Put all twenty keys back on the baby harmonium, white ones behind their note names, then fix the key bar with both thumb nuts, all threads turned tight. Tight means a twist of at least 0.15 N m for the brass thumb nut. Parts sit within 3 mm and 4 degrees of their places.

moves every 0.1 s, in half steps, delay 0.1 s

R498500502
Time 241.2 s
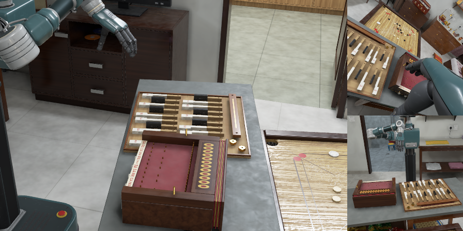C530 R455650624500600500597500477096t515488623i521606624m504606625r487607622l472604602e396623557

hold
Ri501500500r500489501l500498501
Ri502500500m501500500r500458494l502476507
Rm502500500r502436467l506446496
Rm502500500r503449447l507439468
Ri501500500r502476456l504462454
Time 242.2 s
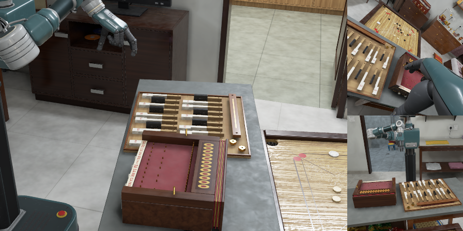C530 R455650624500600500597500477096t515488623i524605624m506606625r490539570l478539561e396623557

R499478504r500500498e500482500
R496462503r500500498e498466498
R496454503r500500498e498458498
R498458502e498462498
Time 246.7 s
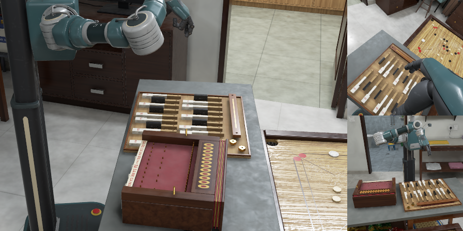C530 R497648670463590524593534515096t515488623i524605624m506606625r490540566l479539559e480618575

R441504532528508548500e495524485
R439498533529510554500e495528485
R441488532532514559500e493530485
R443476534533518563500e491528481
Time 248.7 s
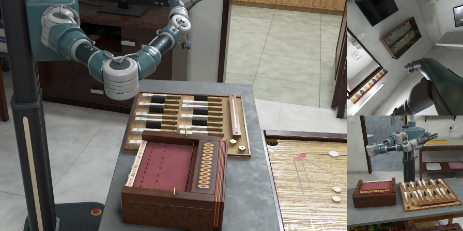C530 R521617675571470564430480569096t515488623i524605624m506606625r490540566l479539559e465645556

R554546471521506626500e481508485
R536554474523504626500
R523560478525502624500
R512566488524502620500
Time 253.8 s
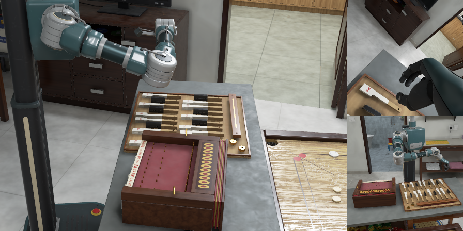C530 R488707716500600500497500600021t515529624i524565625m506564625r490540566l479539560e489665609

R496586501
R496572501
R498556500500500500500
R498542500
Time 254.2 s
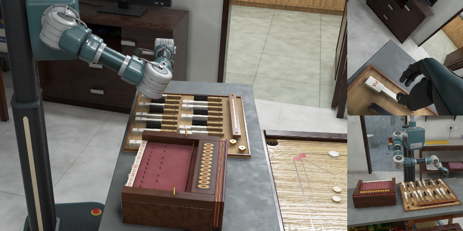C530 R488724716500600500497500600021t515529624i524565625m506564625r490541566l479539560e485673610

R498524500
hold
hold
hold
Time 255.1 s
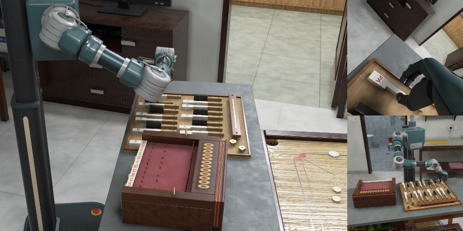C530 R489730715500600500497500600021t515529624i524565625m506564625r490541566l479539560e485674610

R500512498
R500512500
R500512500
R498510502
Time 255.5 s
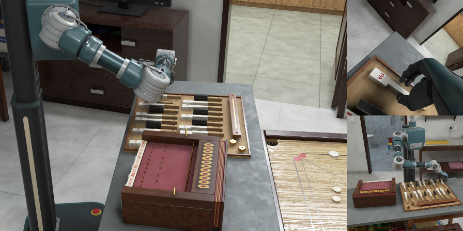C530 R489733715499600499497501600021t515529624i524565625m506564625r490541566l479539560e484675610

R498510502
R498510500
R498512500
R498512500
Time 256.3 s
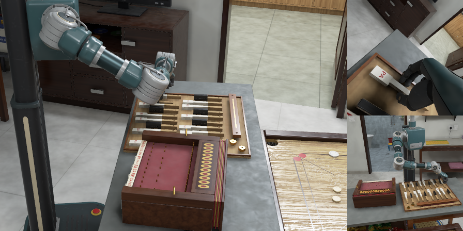C530 R490735715500600499497501600021t515529624i524565625m506564625r490541566l479539560e484676610

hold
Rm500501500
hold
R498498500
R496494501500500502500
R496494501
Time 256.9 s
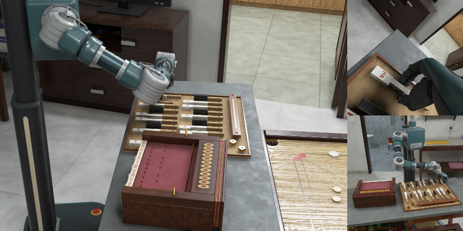C530 R489735715499600499497501600021t515529624i524565625m507565625r490541566l479539560e484676610

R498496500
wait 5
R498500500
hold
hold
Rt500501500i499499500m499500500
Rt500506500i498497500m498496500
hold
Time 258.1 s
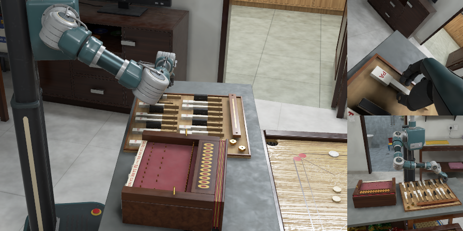C530 R489734714499600500497500600020t515529624i523565625m506565625r490541566l479539560e484676609

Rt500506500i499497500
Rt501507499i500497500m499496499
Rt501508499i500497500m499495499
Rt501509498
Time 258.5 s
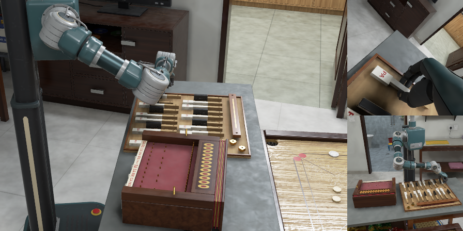C530 R489734714499600500497500600010t515536624i522561625m504561625r490541566l479539560e484676609

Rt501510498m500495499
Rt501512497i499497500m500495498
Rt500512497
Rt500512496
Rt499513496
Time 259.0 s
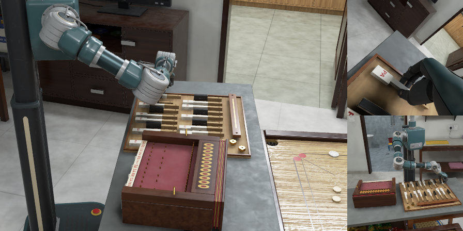C530 R489734714499600500497500600008t515538625i521562626m503560626r490541566l479539560e484675609

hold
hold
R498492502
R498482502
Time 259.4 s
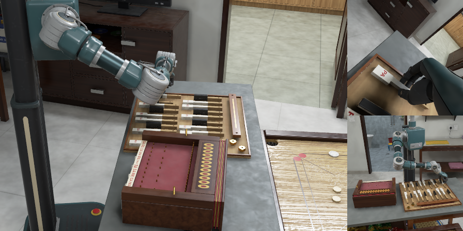C530 R489734714499600500497500600008t515539625i521562626m503561626r490541566l479539560e484675609

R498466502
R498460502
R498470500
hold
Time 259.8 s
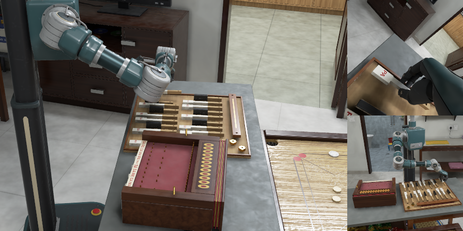C530 R489727714499600500497500600008t515539625i521563627m503561626r490541566l479539560e485672609

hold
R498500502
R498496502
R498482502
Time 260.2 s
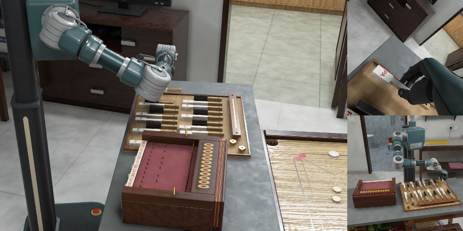C530 R489727714499600499497501600008t515539625i521563627m503561626r490541566l479539560e485672609

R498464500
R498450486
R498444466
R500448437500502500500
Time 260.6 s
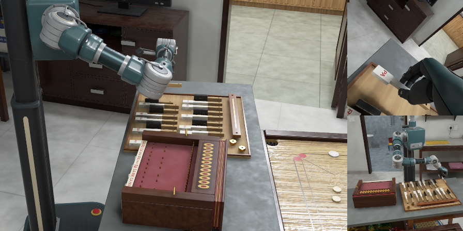C530 R489717711499600499497501600008t515539625i521563627m503561626r490541566l479539560e487668605

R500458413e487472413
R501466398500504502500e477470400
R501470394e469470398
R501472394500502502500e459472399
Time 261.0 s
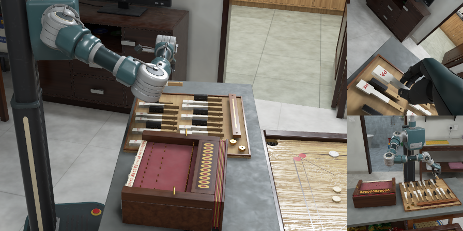C530 R490709690498600500500500600008t515539625i521563627m503561626r490541566l479539560e482662584

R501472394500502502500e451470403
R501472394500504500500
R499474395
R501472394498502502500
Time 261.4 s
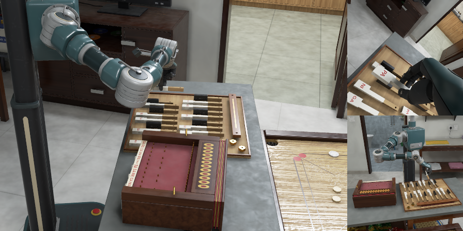C530 R491704667498600501502499600008t515539625i521563627m503561626r490541566l479539560e470655564

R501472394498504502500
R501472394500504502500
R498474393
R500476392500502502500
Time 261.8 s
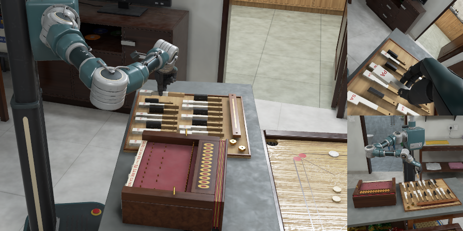C530 R491698644497600502504498600008t515539625i521563627m503561626r490541566l479539560e453648548

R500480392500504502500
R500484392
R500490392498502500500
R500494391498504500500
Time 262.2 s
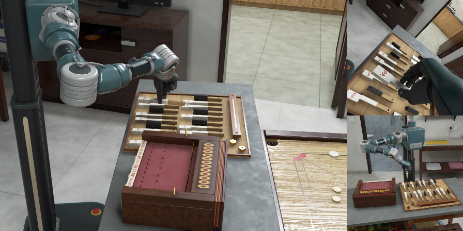C530 R492694621497600502506498600008t515539625i521563627m503561626r490541566l479539560e436640540

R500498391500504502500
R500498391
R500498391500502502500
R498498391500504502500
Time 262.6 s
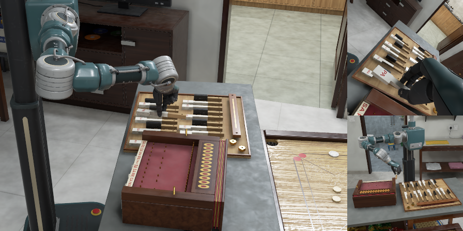C530 R492694597496600503509497600008t515539625i521563627m503561626r490541566l479539560e423634536

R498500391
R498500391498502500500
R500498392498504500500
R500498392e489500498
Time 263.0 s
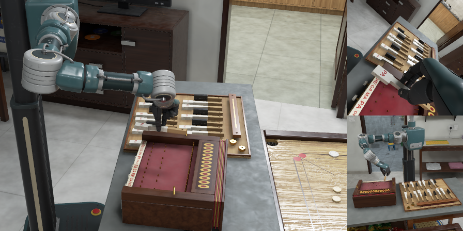C530 R493694573496600504512497599008t515539625i521563627m503561626r490541566l479539560e417630536

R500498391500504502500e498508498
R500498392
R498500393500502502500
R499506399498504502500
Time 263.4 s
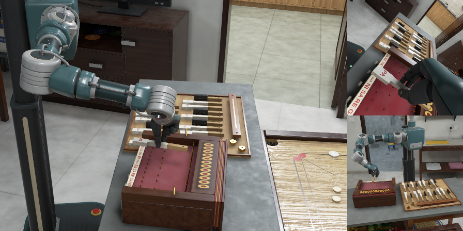C530 R494694549495600505514496599008t515539625i521563627m503561626r490541566l479539560e418631536

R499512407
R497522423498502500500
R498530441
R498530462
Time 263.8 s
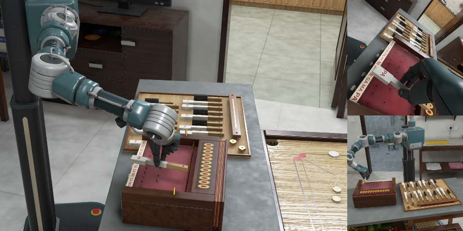C530 R494699532495600505516496599008t515539625i521563627m503561626r490541566l479539560e424634537

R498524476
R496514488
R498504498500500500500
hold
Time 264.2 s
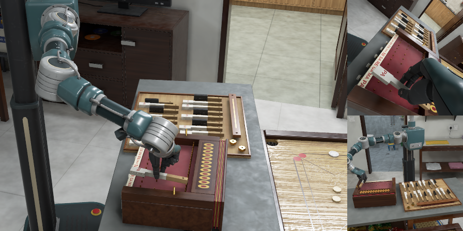C530 R494703528494600505516496599008t515539625i521563627m503561626r490541566l479539560e427636537

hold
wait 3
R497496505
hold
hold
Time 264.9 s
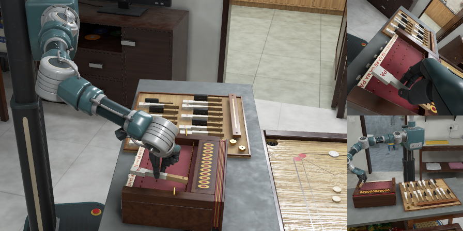C530 R494703528494600505516496599008t515539625i521563627m503561626r490541566l479539560e426636537

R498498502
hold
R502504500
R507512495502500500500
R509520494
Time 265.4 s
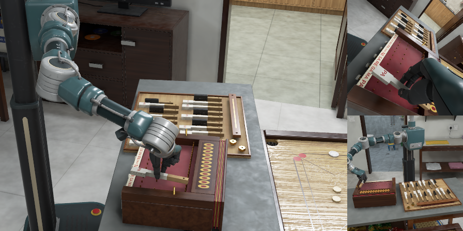C530 R495704528494600505516496599008t515539625i521563627m503561626r490541566l479539560e428637537

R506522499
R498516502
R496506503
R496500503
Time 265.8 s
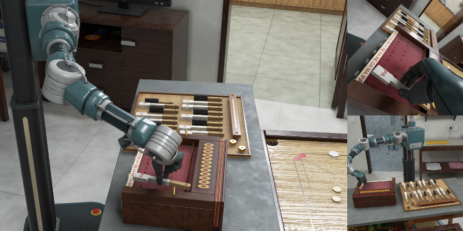C530 R496708527494600506516495599008t515539625i521563627m503561626r490541566l479539560e431639538

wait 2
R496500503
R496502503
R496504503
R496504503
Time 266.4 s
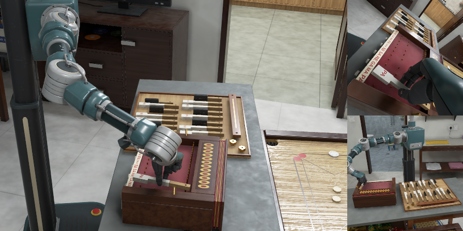C530 R496708527494600506516495599008t515539625i521563627m503561626r490541566l479539560e431639538

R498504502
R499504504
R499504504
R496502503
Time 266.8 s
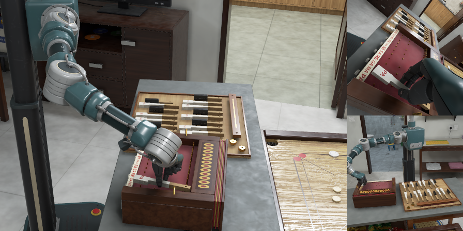C530 R496709527494600506516495599008t515539625i521563627m503561626r490541566l479539560e431639538

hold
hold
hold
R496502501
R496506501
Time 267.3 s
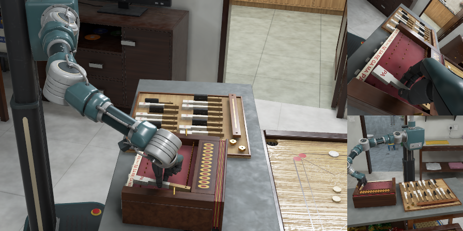C530 R496710527494600506516495599008t515539625i521563627m503561626r490541566l479539560e431640538

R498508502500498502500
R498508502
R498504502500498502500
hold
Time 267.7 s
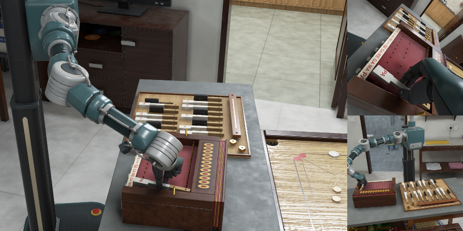C530 R496712527493600506515495599008t515539625i521563627m503561626r490541566l479539560e433641539

hold
hold
Rt497494501i500503500m500503500
Rt497491501i499503500
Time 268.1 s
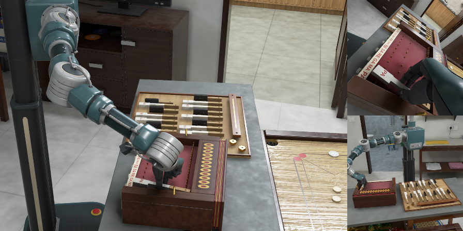C530 R496712527493600506515495599009t514539625i521563627m503562626r490541566l479539560e433641539

Ri499503500m500503500
Rt498492501i500503500m500503500
Rt499494501i501504500m500502500
Rt500495501m500501500
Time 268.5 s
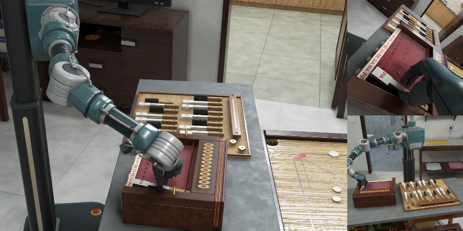C530 R496712527493600506515495599017t513534625i521568627m503565626r490541566l479539560e433641539

Rt500497501m500499500
Rt501499501m500499500
Rt502500500
R496500501t502501500
Rt503502499
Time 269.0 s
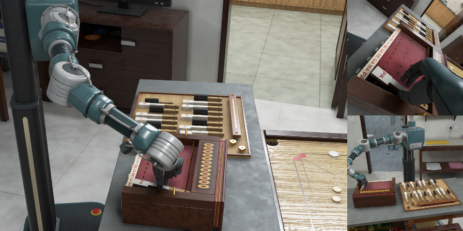C530 R496712527493600506515495599016t514536625i521570627m503565626r490541566l479539560e433641539

hold
hold
Rt499498500
R498494502t497498500
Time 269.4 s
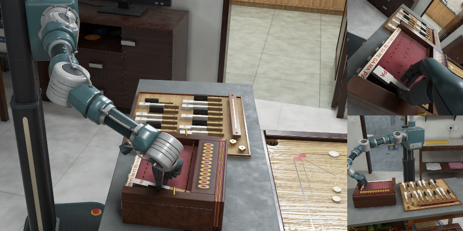C530 R496712527493600506515495599014t516538625i521570627m503565626r490541566l479539560e433641539

R498486502t496498501
R498480502t497498501
R497478505m500501500
R498482514t500502500i500501500
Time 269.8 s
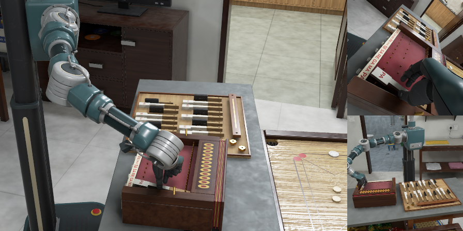C530 R496709527493600506515495599017t513535625i521570627m503565626r490541566l479539560e432640539

R499488531t500502499i500502500m501501500
R499496541t500502499i500503500
R501502544
R502512534
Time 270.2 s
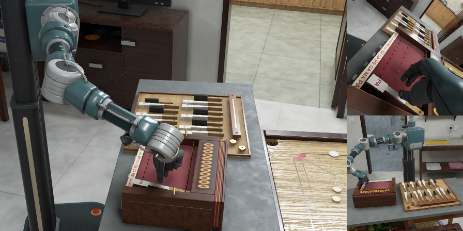C530 R496708533493600506515495599016t513538625i521572627m504566626r490541566l479539560e429638538

R499522518t500501500
R497526507
R498522500
R497514494
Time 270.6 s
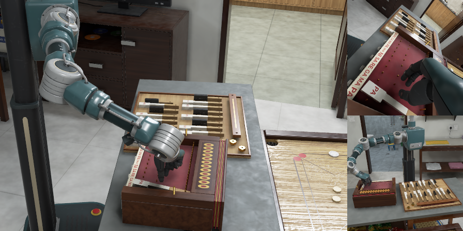C530 R497712536493600506515495599016t513538625i521573627m504566626r490541566l479539560e430639538

R494506491
R494500489
R496498488
R496498490
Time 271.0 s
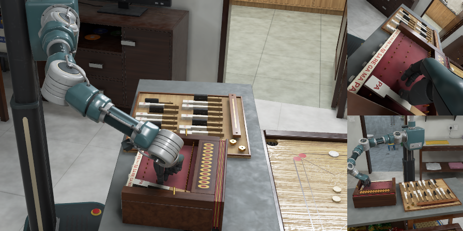C530 R496714533493600506515495599016t513539625i521573627m504566626r490541566l479539560e431640538

R496498490
hold
hold
hold
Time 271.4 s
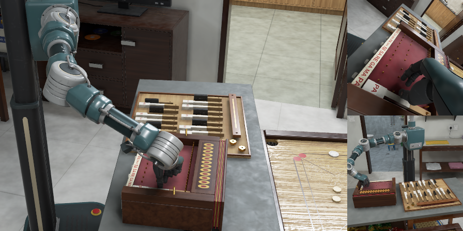C530 R496714532493600506515495599015t513539625i521573627m504566626r490541566l479539560e431640538

R499496506t502492500i502490499m502498500
R499490508
R497476507i502492499
R497462509
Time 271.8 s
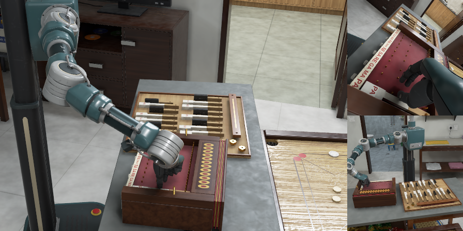C530 R496712532493600506515495599017t515532625i523563626m506564626r490541566l479539560e430639538

R496448525
R498440547500498498500
R498444575500496498500
R498458598500494498500
